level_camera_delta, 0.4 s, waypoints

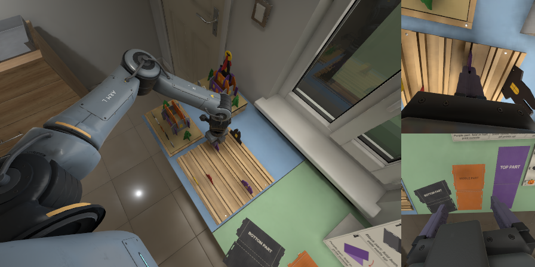R 415 589 -205, 0 100 0, 68 0 -74, 94. L 73 780 350, 0 100 0, 83 0 56, 3. Base. Head 47 63. Camera 843, 0 89 46, 100 0 0

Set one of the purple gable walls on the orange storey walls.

R500500500 L496474503500495501497 B500500500 E500500
